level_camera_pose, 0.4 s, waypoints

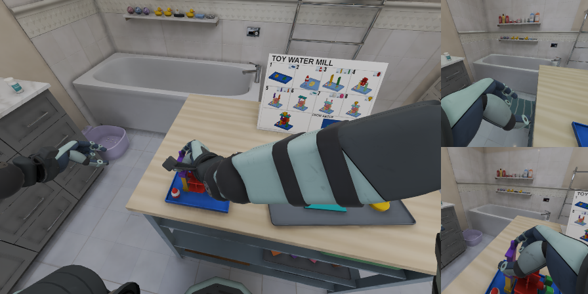R -107 380 297, -70 69 18, 19 -6 98, 26, tips 13 14 104, 12 67 105, 5 37 63, -9 34 55. L -329 398 324, 65 67 34, 47 -1 -88, 26, tips 13 -12 105, 13 -66 105, 5 -36 62, -9 -34 55. Base. Head 12 48. Camera 549, 0 74 67, 100 0 0
R473595324430569518519494598026t500500500i500500500m500500500r500500500 L418599331565567534547499412026t500500500i500500500m500500500r500500500 B500500500 E500500

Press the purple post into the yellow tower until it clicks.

R473597323430570517519495598023i500495500 Lm500500499
